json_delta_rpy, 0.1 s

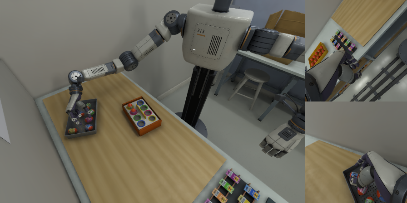R 684 -396 88, 4 66 -75, 100 -6 0, 26, tips 15 18 124, 15 75 125, 7 44 74, -10 40 66, -21 39 59. L 392 399 138, -27 16 -95, -82 48 31, 18, tips 15 -30 124, 21 -63 126, 4 -63 125, -13 -64 122, -28 -66 109. Base. Camera 897 130 688, -61 -35 -71, -52 86 2

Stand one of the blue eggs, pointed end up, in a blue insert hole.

{}
